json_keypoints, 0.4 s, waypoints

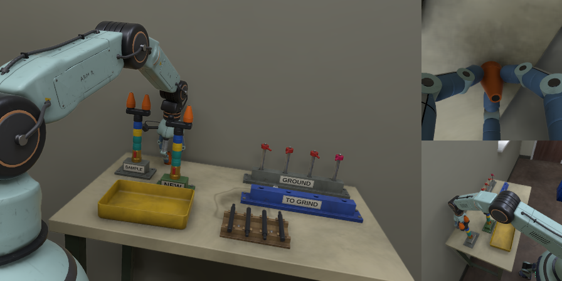R 673 -120 27, 11 3 -99, 99 -14 10, 21, tips 0 -18 146, 16 9 146, -16 9 146. Base. Camera -429 -356 469, 95 8 -31, 11 -99 10
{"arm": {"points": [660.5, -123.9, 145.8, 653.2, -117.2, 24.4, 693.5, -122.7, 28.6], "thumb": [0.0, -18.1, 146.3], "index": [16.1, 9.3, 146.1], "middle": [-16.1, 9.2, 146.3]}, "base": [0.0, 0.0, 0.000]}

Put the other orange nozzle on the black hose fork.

{"arm": {"points": [660.1, -124.1, 170.4, 661.4, -118.5, 50.0, 684.2, -121.3, 52.3], "thumb": [0.0, 8.5, 131.1], "index": [-15.5, -9.3, 122.0], "middle": [15.8, -8.7, 122.0]}}
